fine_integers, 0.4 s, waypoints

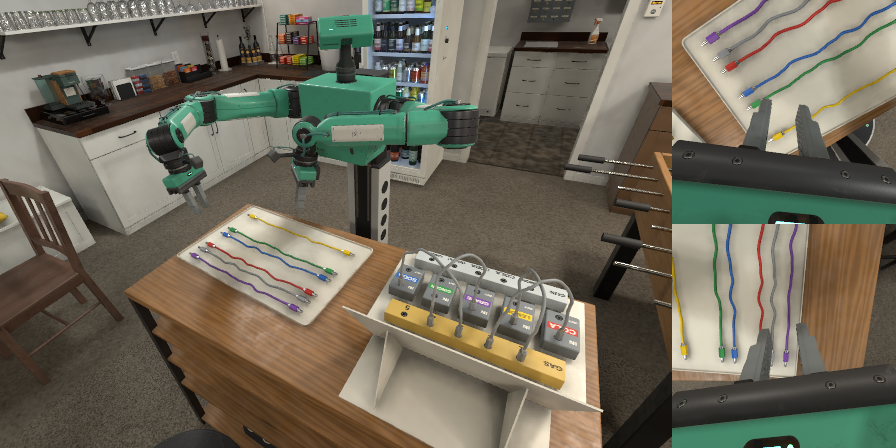R 728 -87 262, -6 20 -98, 97 23 -1, 27. L 561 153 265, 17 -15 -97, -64 -77 0, 27. Base. Camera 1193 742 775, -66 -48 -57, -56 83 -5
72774,-8718,26225,-18451,-23224,-1801,2657,56130,15329,26481,28593,-10416,3227,2656,0,0,0

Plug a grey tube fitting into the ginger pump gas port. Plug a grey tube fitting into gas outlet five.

72838,-14119,20003,-21394,-24720,2013,2957,59143,18523,20325,28155,-15421,-2422,2956,-1,1,0
